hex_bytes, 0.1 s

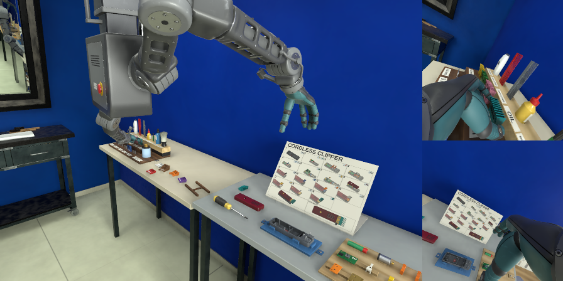R 273 193 796, 0 100 0, 83 0 55, 96, tips 15 -12 123, 21 106 124, 4 106 125, -13 107 122. L -525 594 1855, 64 47 61, 69 0 -72, 37, tips 15 -11 124, 15 -83 125, 6 -44 74, -10 -41 66. Base. Camera 1534, 1 30 95, 100 -3 0

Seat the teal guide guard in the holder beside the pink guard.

80080080080080080000080080080080080080080080080080080080081D80D79D8008008009BD800800800800800800800800800800800800800800800
